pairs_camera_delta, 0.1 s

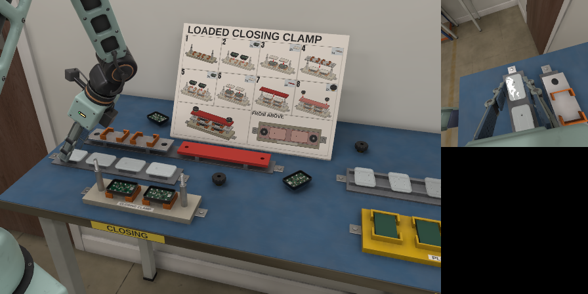R -357 1 946, -53 62 58, 27 -52 81, 42. Base. Camera 549, 0 -84 -54

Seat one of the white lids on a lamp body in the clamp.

position x=+0 y=-4 z=-4 rotation rx=-0.1 ry=+0.0 rz=+0.0 grip=-5 | base forward=+0 left=+0 turn_left=+0.0
